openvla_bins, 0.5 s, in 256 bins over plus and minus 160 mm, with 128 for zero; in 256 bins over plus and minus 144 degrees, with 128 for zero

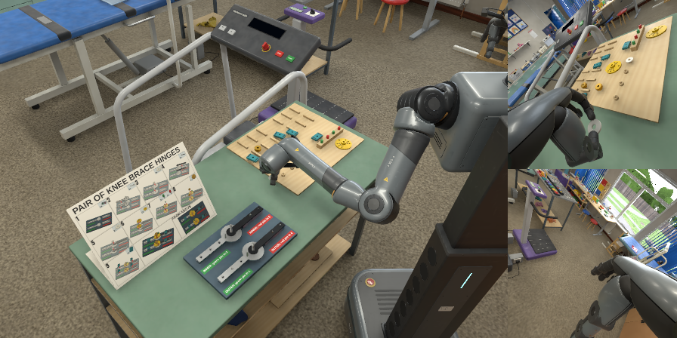R 820 -429 1401, 0 72 69, 34 -65 68, 96, tips 17 -13 122, 29 106 123, 6 107 125, -18 107 121. L 64 32 1471, -1 71 71, 15 70 -70, 10, tips 17 -27 108, 25 -63 110, 6 -45 64, -14 -42 57. Base. Camera 1142, 0 -72 -70

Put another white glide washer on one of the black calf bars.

128 128 128 128 128 128 255 128 128 128 128 128 128 128 128 128 128 128 128 63 192 61 128 118 118 0 128 128 128 128 128 128 128 128 128 128 128 128 128 128 128
